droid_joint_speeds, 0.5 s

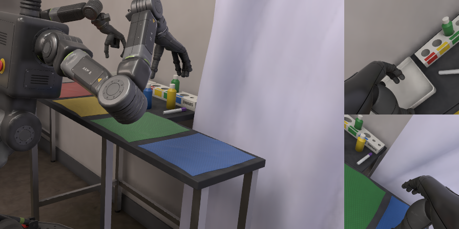R joints -4 75 59 135 89 -103 32, 320 -389 208, 0 0 -100, 100 0 0, 96, tips 15 -12 123, 21 106 124, 4 106 125, -13 107 122, -28 104 102. L joints 105 53 -79 115 70 -82 55, 516 194 170, 0 0 -100, -99 11 0, 62, tips 15 -8 124, 24 -85 126, 6 -85 125, -10 -40 66, -21 -40 59. Torso joints 192. Base. Camera -506 -1336 445, 65 71 -28, 75 -66 7

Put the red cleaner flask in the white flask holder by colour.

[0.00, 0.00, 0.00, 0.00, 0.00, 0.00, 0.00, 0.00, 0.000, 0.000, 0.000, 0.000, 0.000, 0.000, 0.000, 0.000, 0.000, 0.000, 0.000, 0.000, 0.000, 0.000, 0.000, -0.11, 0.41, 0.05, 0.22, 0.02, 0.11, -0.14, 0.36, 0.000, 0.000, 0.000, 0.000, 0.000, 0.000, 0.000, 0.000, 0.000, 0.000, 0.000, 0.000, 0.000, 0.000, 0.000, -0.001, 0.000, 0.000, 0.000]
